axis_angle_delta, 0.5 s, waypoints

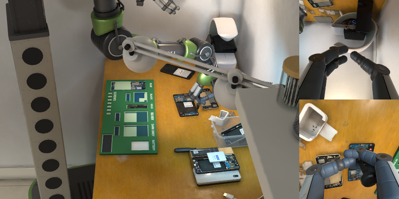R 455 -135 50, -18 2 -98, -98 0 18, 0, tips 0 4 125, 12 -1 128, -12 4 128. L 438 165 302, 71 -29 -64, 35 94 -4, 4, tips 0 11 146, 12 -10 147, -12 -10 147. Base. Camera -116 -1398 1054, 23 78 -58, 96 -28 0

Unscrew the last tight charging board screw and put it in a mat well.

right position: 0.0 0.0 0.5; rotation: 0.02 0.34 -0.94 0.1; thumb: 0.0 1.4 -1.3; index: 0.0 -1.4 -1.0; middle: 0.0 -1.1 -0.7
left position: 0.0 0.0 0.0; gripper: 0.5; thumb: 0.0 0.1 0.0; index: 0.0 0.0 0.0; middle: 0.0 0.0 0.0
base: 0.0 0.0 0.0
